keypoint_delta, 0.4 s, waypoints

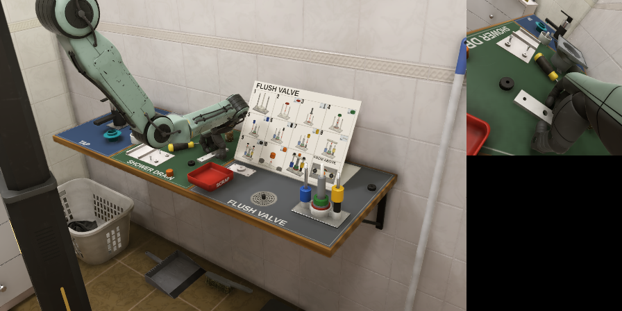R -120 804 1528, -1 100 0, -67 0 74, 21, tips 23 28 129, 23 84 130, 8 52 90, -14 48 80. Base. Camera 802, -3 47 88, 100 6 0

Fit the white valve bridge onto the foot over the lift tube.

R499499500497501506508501494t500505500i500492500m500500500r500500500 B500500500
